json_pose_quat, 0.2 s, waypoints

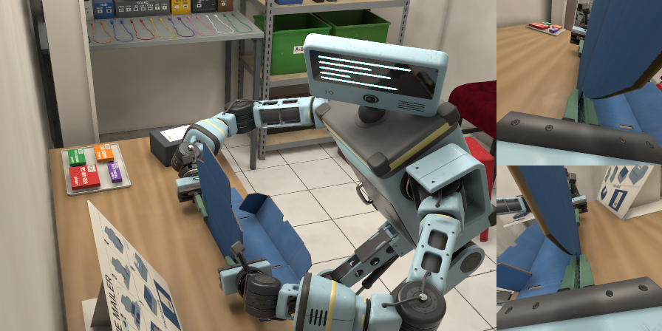R 582 -28 40, -4 95 -31, 100 3 -3, 5. L 575 164 36, 0 -95 -32, -100 -1 4, 7. Base. Camera 915 1154 917, -30 -81 -51, -94 33 3
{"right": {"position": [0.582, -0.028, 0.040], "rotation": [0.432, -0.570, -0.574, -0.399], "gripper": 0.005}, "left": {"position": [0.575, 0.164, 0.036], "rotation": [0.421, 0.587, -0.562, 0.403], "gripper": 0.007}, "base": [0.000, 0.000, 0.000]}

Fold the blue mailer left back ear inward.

{"right": {"position": [0.584, -0.028, 0.040], "rotation": [0.428, -0.574, -0.572, -0.401], "gripper": 0.000}, "left": {"position": [0.568, 0.172, 0.036], "rotation": [0.420, 0.586, -0.563, 0.404], "gripper": 0.037}}
